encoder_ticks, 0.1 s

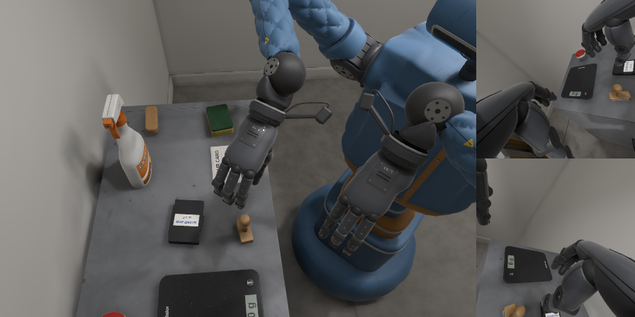R joints -20 140 45 109 90 -47 60, 591 -203 217, 21 3 -98, 97 13 21, 48, tips 17 14 124, 26 79 125, 6 79 125, -15 79 121. L joints 117 6 -69 92 70 -109 78, 516 -31 230, 0 0 -100, -100 0 0, 96, tips 17 13 122, 29 -106 123, 6 -107 125, -18 -107 121. Torso joints 258. Camera 838 -7 769, -43 -38 -82, -65 76 0
1825,3644,2564,3288,3070,1515,2726,48,17,14,124,26,79,125,6,79,125,-15,79,121,3379,2122,1267,3091,2841,813,2938,96,17,13,122,29,-106,123,6,-107,125,-18,-107,121,258

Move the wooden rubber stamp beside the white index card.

1861,3639,2558,3303,3078,1511,2728,48,17,14,124,26,79,125,6,78,125,-16,79,121,3380,2114,1298,3102,2832,782,2942,96,17,13,122,29,-106,123,6,-107,125,-18,-107,121,234
